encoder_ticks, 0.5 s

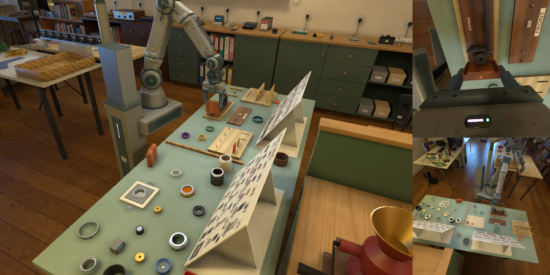R joints 45 13 -31 129 10 41 -94, 167 -346 88, -1 0 -100, 21 -98 0, 78. Torso joints 489. Base. Camera -871 -1046 680, 68 49 -54, 59 -81 2
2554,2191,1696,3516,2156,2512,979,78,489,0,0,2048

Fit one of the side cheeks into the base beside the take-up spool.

2567,2216,1706,3527,2180,2479,957,68,489,0,0,2048
